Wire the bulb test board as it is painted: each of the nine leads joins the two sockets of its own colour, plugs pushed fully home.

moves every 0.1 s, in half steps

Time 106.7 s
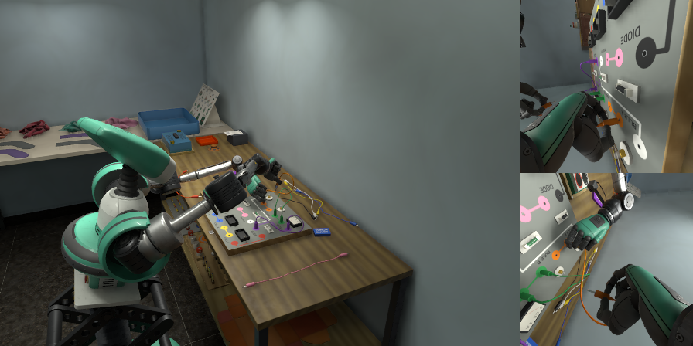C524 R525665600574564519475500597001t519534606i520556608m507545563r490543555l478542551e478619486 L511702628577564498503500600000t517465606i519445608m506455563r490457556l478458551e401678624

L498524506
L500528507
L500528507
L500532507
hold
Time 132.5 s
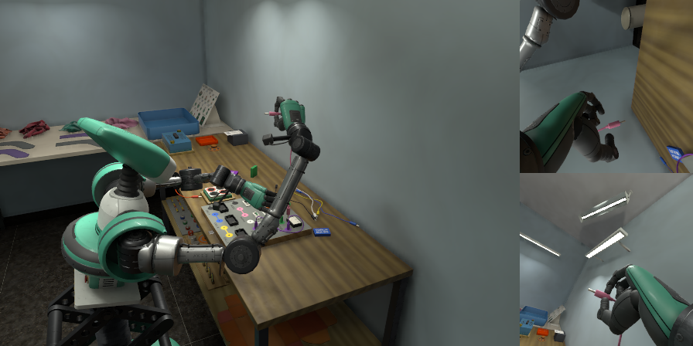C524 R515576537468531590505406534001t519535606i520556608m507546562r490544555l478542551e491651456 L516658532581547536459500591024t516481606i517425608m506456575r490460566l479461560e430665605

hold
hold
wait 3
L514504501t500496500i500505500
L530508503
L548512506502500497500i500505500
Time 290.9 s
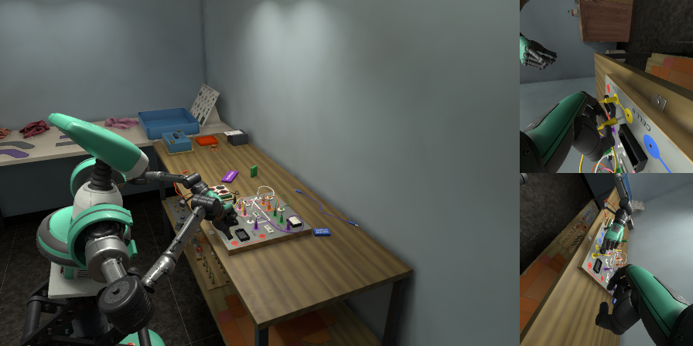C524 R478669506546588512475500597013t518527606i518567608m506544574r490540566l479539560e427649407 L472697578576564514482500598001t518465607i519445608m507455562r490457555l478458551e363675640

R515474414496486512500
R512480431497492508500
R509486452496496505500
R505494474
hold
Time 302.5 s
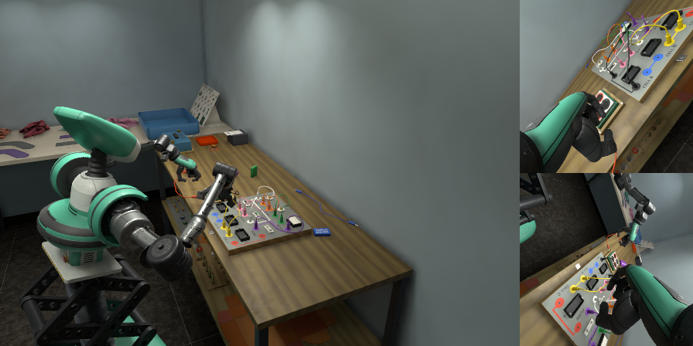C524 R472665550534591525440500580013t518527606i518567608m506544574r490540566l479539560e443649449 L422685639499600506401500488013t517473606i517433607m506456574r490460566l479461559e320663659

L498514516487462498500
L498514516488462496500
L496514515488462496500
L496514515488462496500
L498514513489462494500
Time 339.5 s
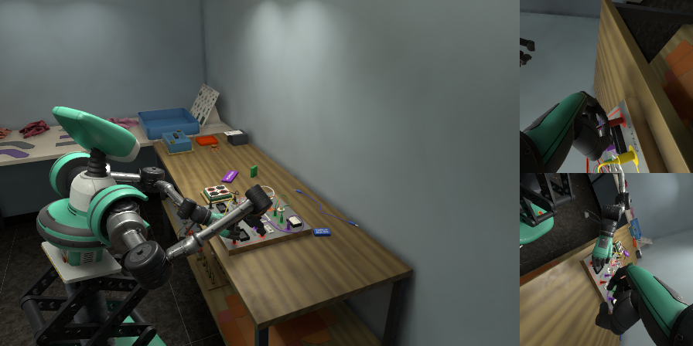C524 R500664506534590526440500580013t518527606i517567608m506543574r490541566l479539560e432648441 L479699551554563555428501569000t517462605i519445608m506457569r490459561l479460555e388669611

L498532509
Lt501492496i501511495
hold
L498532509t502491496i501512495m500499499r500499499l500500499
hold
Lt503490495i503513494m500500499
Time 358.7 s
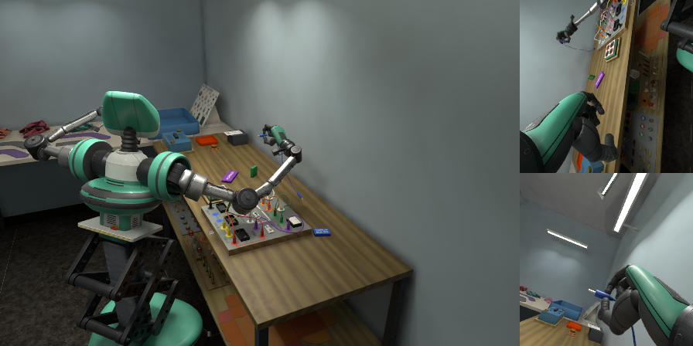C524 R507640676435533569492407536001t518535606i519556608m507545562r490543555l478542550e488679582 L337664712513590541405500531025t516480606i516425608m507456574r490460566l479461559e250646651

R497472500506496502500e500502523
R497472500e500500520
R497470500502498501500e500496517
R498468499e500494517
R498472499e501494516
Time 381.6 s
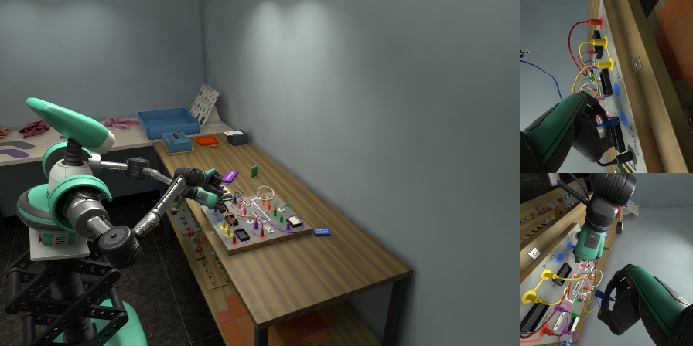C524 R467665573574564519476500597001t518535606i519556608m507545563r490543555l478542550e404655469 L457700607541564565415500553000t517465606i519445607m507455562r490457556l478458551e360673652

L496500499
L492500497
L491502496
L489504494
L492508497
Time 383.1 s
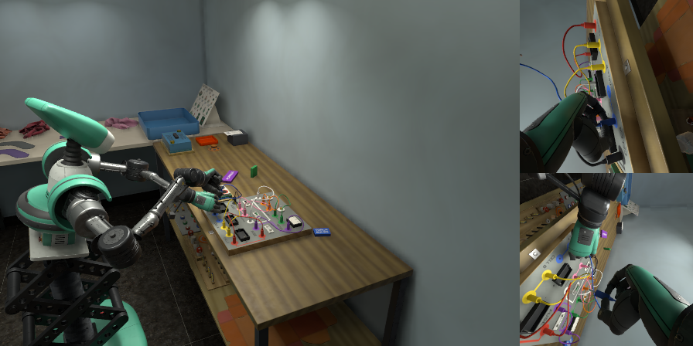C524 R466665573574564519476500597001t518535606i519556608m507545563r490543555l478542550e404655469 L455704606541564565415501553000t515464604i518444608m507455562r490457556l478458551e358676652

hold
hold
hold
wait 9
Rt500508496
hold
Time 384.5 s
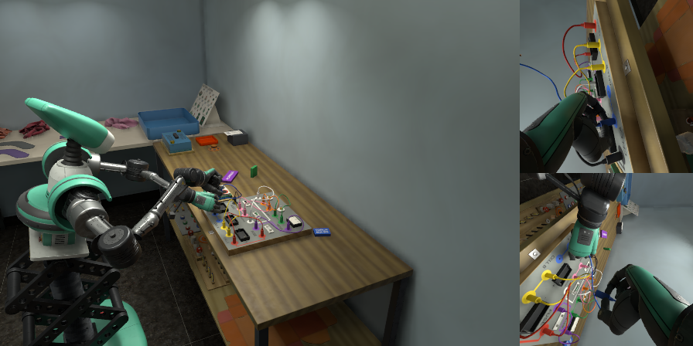C524 R466665573574564519476500597001t518535606i519556608m507545563r490543555l478542550e404655469 L455704606541564565415501553000t515464604i518444608m507455562r490457556l478458551e358676652

hold
hold
hold
hold
hold
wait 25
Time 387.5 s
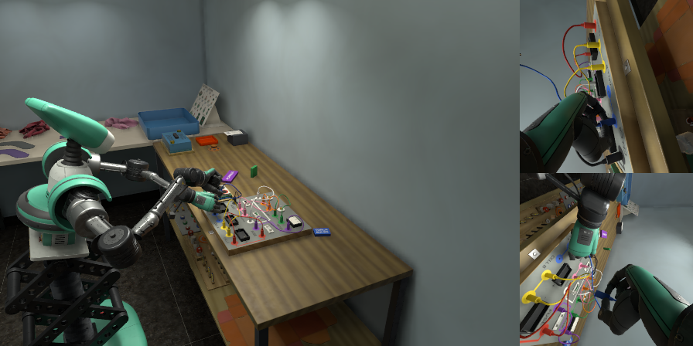C524 R466665573574564519476500597001t518535606i519556608m507545563r490543555l478542550e404655469 L455704606541564565415501553000t515464604i518444608m507455562r490457556l478458551e358676652

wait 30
L498518503t505483492i504519488m500500501r500500501
L499510502t504491496i502510493m500501504r500500503l500501501
L499506502t503503501i500497498m500501506r500503505l501502505
L499504502t503508502i499490499m500502508r500502506
L499500502t502509503i499490500m499500505r500501505l500501504
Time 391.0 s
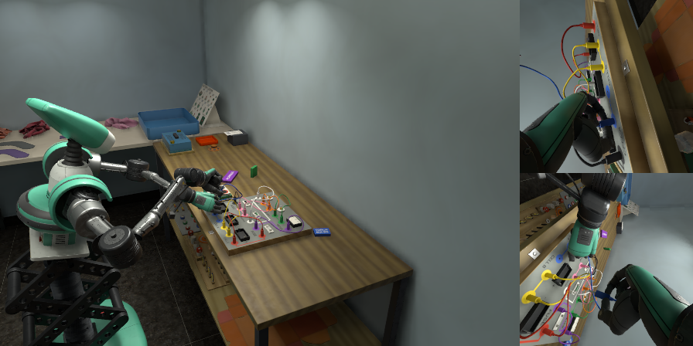C524 R466665574574564519476500597001t518535606i519556608m507545563r490543555l478542550e404655469 L455704606540564565415500553007t517469606i518437607m507457570r490459562l479460555e358676652

L500494500m499499504r500501504
L496484492t500502500i500498500m500500503r500500504l500500502e506488499
L489470482m500500504r500500505e510482497
L487446478m500500502r500500504l501500502
L488424483497500500500r500500501
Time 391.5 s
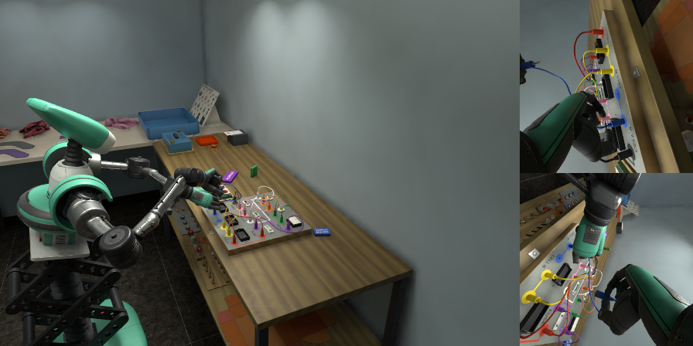C524 R467665574574564519476500597001t518535606i519556608m507545563r490543555l478542550e404655469 L453696603540564565415500553013t518473607i518433607m506456574r490460568l479460559e360673652

L484408498496504502500r500500499
R499502502 L475404516494506505500r500500498l500501501
R496506512 L454424541491508506500
R490514527 L435450559490510507500e451488576
R484524545 L421472571491510508500
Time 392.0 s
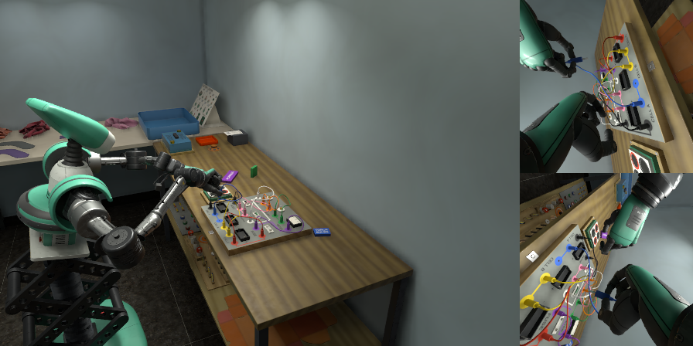C524 R465667577574564519476500597001t518535606i519556608m507545563r490543555l478542550e405656471 L442677611542570558419500559013t518473607i518433607m506456574r490460566l478461560e356667661

R480530560 L417482573491510508500
R479544567 L416488572491510508500
R481560566 L417488573491510508500
R492578551 L417486573490510510500
R502590531 L419488571490510510500
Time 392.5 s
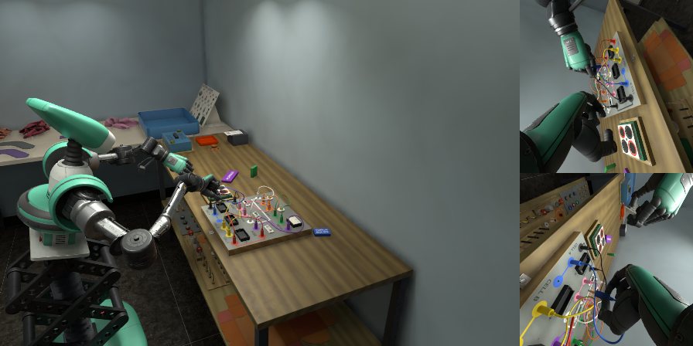C524 R462679591574564519476500597001t518535606i519556608m507545563r490543555l478542550e412665480 L423674628543576549424500565013t518473607i518433607m506456574r490460566l478461560e334668680

R509588514 L417488570490510510500e393490552
R512578507t502507497 L417486570490510510500
R510560503 L417486573492510511500
R508540503 L417486573492510511500
R504520501 L417486573492510511500
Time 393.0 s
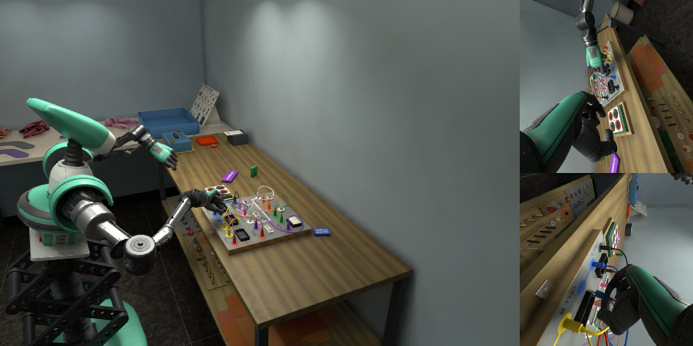C524 R464697594574564519476500597001t518534606i519556608m507545563r490543555l478542550e411671481 L402670646541583539431500572013t518473607i518433607m506456574r490460566l478461560e306665690

L419486571490510510500
L419486571492512511500
L417488573492512511500
L417486573492510511500
L420484573493508510500
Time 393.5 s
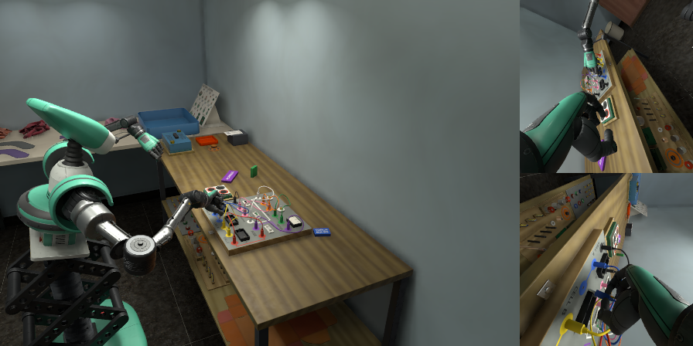C524 R464698594574564519476500597001t518534606i519556608m507545563r490543555l478542550e411671481 L379666665537589528439500579013t518473607i518433607m506456574r490460566l478461560e275654688

L427484567494508508500
L435488559495506506500
L449492544
L463494532
L481498518
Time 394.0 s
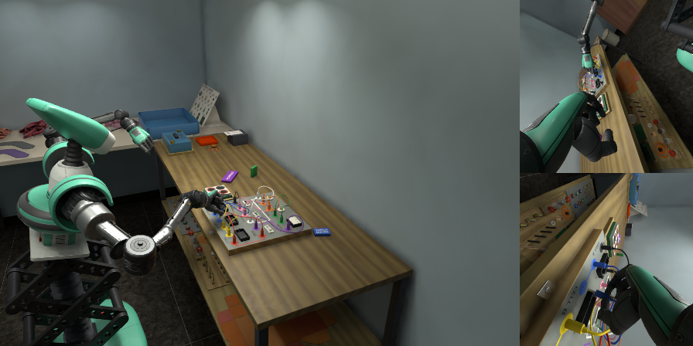C524 R464698594574564519476500597001t518534606i519556608m507545563r490543555l478542550e411671481 L366664677535590525442500582013t518473607i518433607m506456574r490460566l478461560e258642679

hold
L500500500499500502500
hold
hold
hold
L500500500
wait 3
L501500498
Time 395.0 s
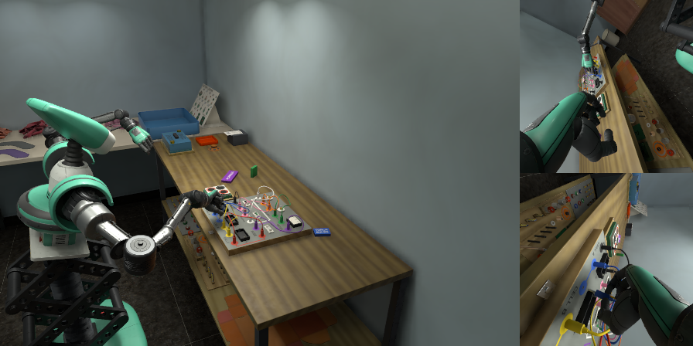C524 R464698594574564519476500597001t518534606i519556608m507545563r490543555l478542550e411671482 L365664678534591524442500582013t518473607i518433607m506456574r490460566l478461560e258641679

hold
L500500500
hold
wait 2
R497506500
R497512500
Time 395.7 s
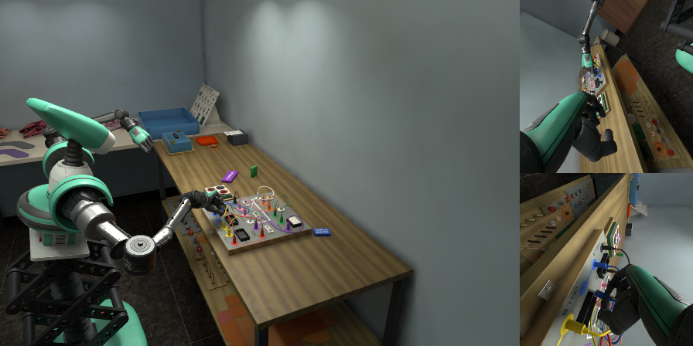C524 R464699594574564519476500597001t518534606i519556608m507545563r490543555l478542550e411671482 L366664678534591524442500582013t518473607i518433607m506456574r490460566l478461560e258641679

R497514500
R500510500
R500510500
R500510500
hold
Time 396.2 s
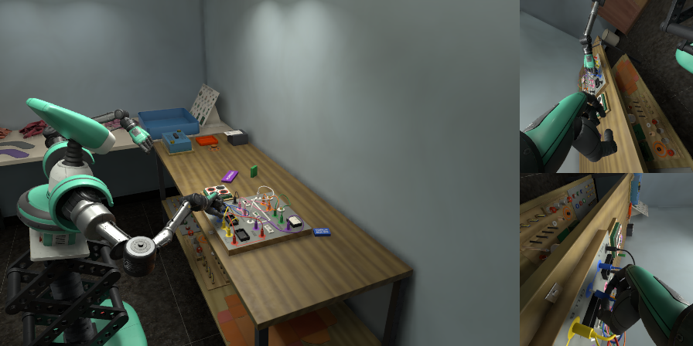C524 R464701594574564519476500597001t518534606i519556608m507545563r490543555l478542550e411672481 L366664678534591524442500582013t518473607i518433607m506456574r490460566l478461560e258641679

hold
Rt500510495i502490494
Rt501512494i503488492
Rt501513493i503487491
Rt501508496i502491494m500500499
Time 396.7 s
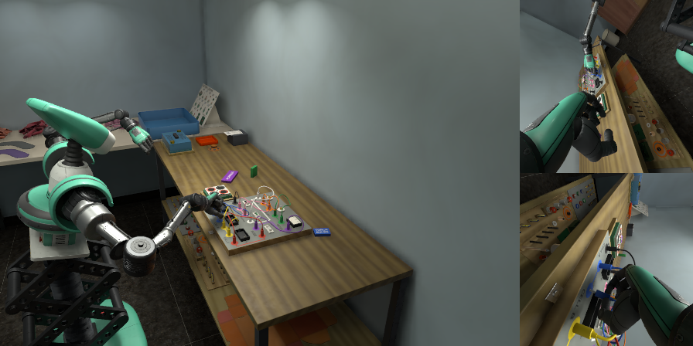C524 R464701594574564519476500597001t518535606i519556608m507545563r490543555l478542550e411672482 L366664678534591524442500582013t518473607i518433607m506456574r490460566l478461560e258641679

Rt501507497i502492495
hold
Rt501508496i502491494
Rt501510495i502489493m500500501
Rt501512494i502487491
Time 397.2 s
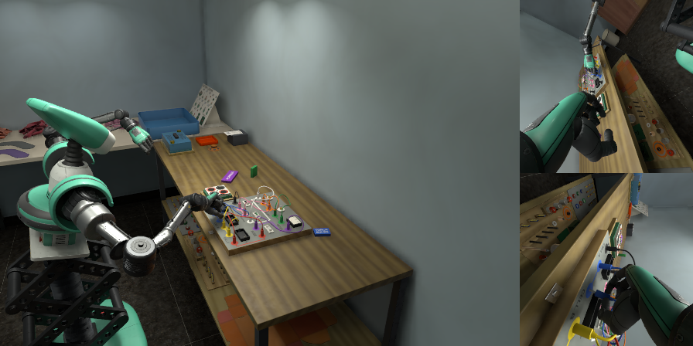C524 R464701594574564519476500597001t518535606i519556608m507545562r490543555l478542550e411672482 L366664678534591524442500582013t518473607i518433607m506456574r490460566l478461560e258641679

R498500499i502488492
Rt501507497i502492495
hold
Rt501509496i502490493
Rt501510495i502489492
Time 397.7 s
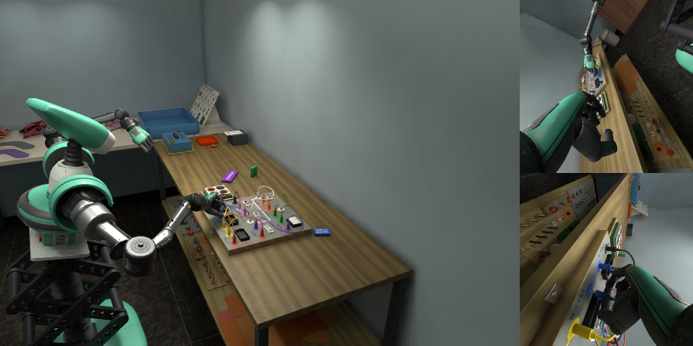C524 R464701594574564519476499597001t518535606i522557608m507545563r490543555l478542550e411672482 L366664678534591524442500582013t518473607i518433607m506456574r490460566l478461560e258641679

Rt501513493i501486490
R495500496t502514493i501484489
R490498497498498499500t502510495i503488492m500500499
R490498497t502506498i502491495
R490500497t502508496i502490493
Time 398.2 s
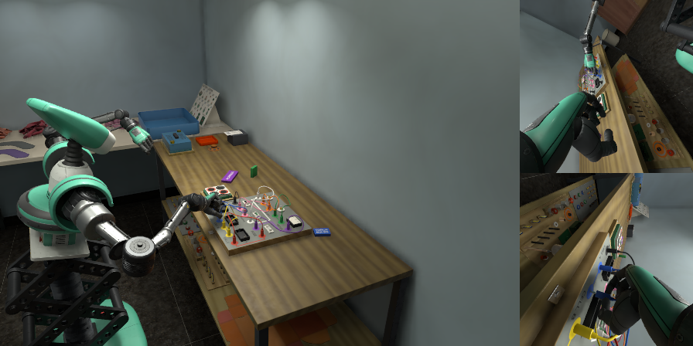C524 R462701593574564519475500597001t518535606i519556608m507545562r490543555l478542550e411672481 L366664678534591524442500582013t518473607i518433607m506456574r490460566l478461560e258641679

R488502496t502511495i503488492
R490504497t502513493i503486491m500500501
R494508498t502515492i503485490
R497514498t503517490i504483488
R498518496i504482487
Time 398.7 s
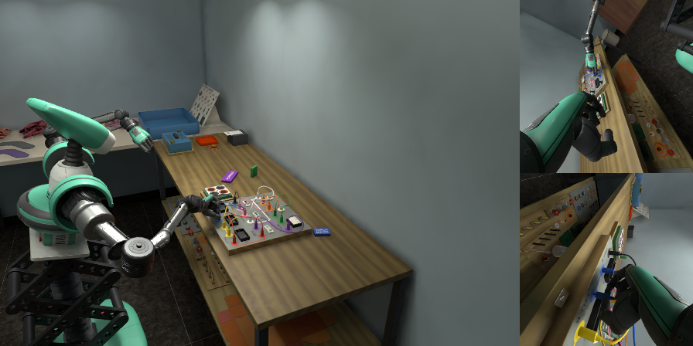C524 R461703593575564519475500597001t517535606i519556608m507545563r490543555l478542550e410672480 L366664678534591524442500582013t518473607i518433607m506456574r490460566l478461560e258641679

R499518494
R500520493
R500520493
R500524490
R500526490
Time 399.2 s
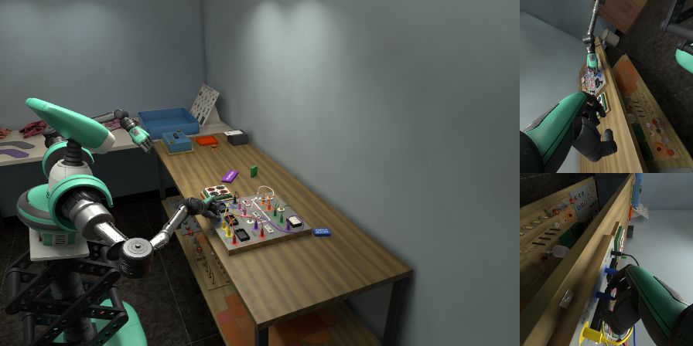C524 R461705593575563520475499597001t516536605i518557608m507545563r490543555l478542550e409672479 L365664678534591524442500582013t518473607i518433607m506456574r490460566l478461560e258641679

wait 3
R500520493
hold
hold
R501514496t502509496i502490495
R500508497t500499500i500499500e502494501
R500504497i500501500
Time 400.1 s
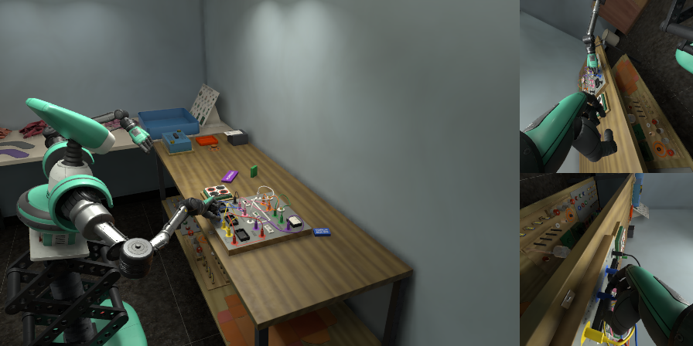C524 R460706592574564519475500597001t515536605i518558609m507545563r490543555l478542550e409672479 L365664678534591524442500582013t518473607i518433607m506456574r490460566l478461560e258641679

R501498498t501498500i500502499
R502496501500500500500t500497500i500502499
R499492502t500497500i500502500
R488482499t500493501i499508500m500499504r500499504l501499503
R479468494t501495501i499507500m500498507
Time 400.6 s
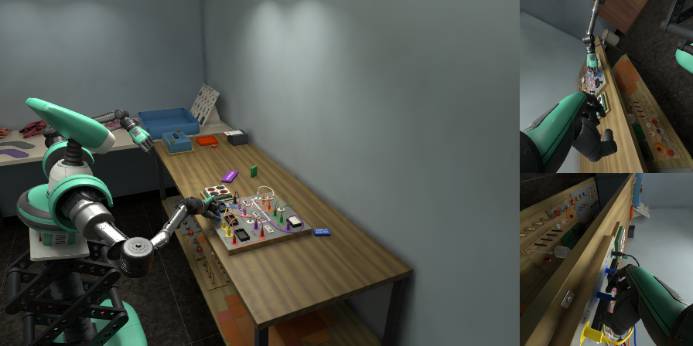C524 R460704592574564519475500597008t515531605i518563608m507545564r490542556l478541551e409671479 L366664678534591524442500582013t518473607i518433607m506456574r490460566l478461560e258641679

R476446495499500502500t502497501m500498508r500498506l501498506
R479426494498498506500i500501500m499500506l500499503
R488406496498494513500m499500504r500500502
R493400490494492521500r500500502l500500502
R485410466493490522500t500499500r500500502
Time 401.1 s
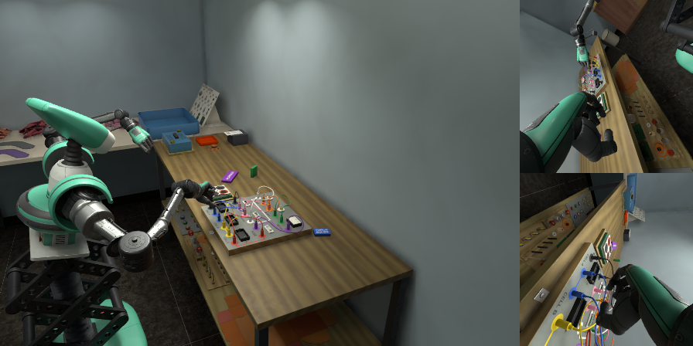C524 R455685591568571520472500596012t517528606i517567608m506543573r490541562l478540556e411664479 L366664678534591524442500582013t518473607i518433607m506456574r490460566l478461560e258641679

R474428438492488524500m500500501r500500502
R465446416492488524500r500500502l501500502
R464456408492490524500
R463464407490490523500
R464466408490490523500r500499501
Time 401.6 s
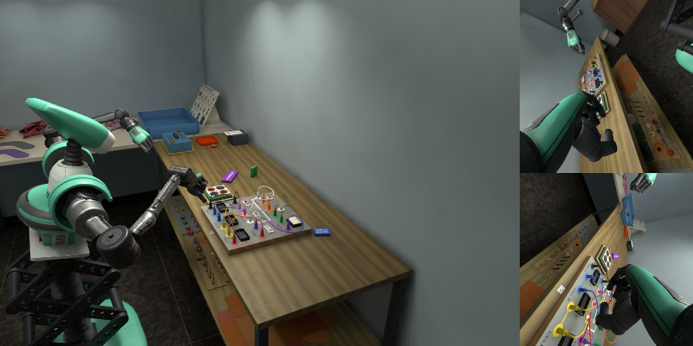C524 R447671571551584520463500593013t517527606i517567608m506543574r490541565l479539559e401653467 L366664677534591524442500582013t518473607i518433607m506456574r490460566l478461560e258641679

R467470415492490521500
R471472426491492518500
R477480440493496512500
R484486458495498506500
R491494478
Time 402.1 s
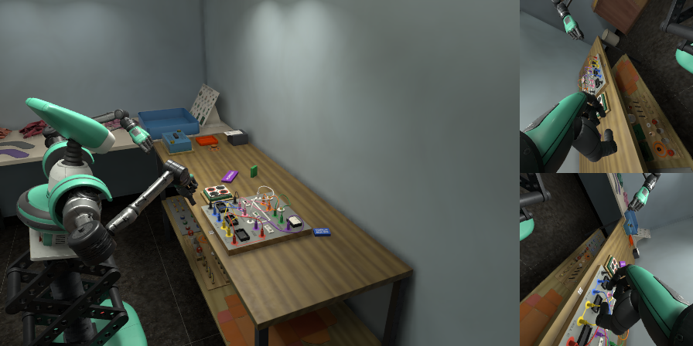C524 R439665554539590518457500590013t517527606i517567608m506543574r490540566l479539559e389644459 L366664678534591524442500582013t518473607i518433607m506456574r490460566l478461560e258641679

hold
R501502498
hold
hold
hold
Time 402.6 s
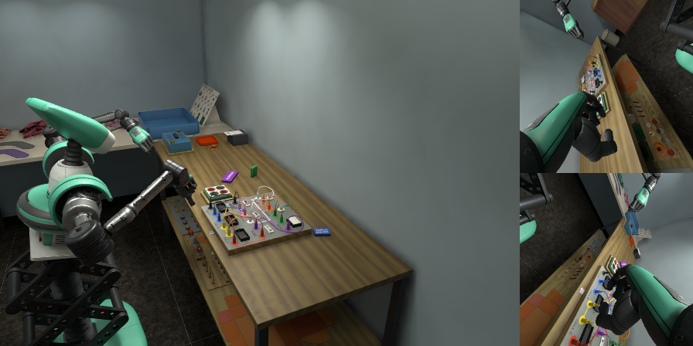C524 R439664553538591518457501590013t517527606i517567608m506543574r490540566l479539559e388643458 L366664678534591524442500582013t518473607i518433607m506456574r490460566l478461560e258641679

hold
hold
hold
hold
hold
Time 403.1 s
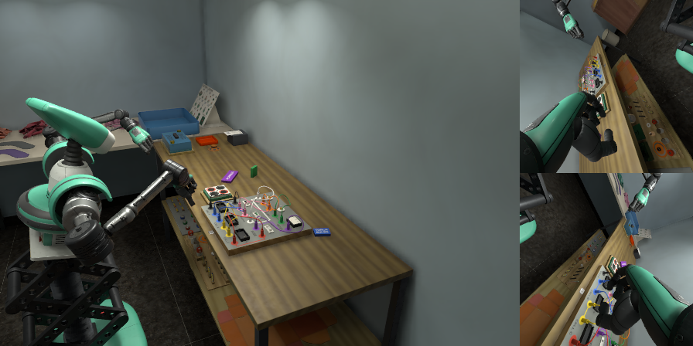C524 R439664553538591518457501590013t517527606i517567608m506543574r490540566l479539559e388643458 L366664678534591524442500582013t518473607i518433607m506456574r490460566l478461560e258641679

done
